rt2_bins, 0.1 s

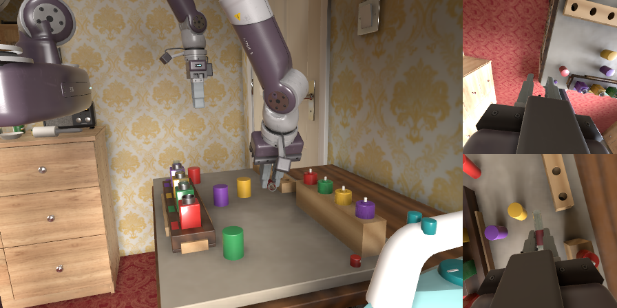R 506 -11 76, 5 51 -86, 100 -8 1, 17. L 409 320 228, 1 0 -100, -1 -100 0, 27. Base. Camera 262 -658 291, 23 95 -22, 97 -25 -4

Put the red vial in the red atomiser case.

0 128 128 138 126 128 127 254 128 128 128 128 128 128 182 128 128 128
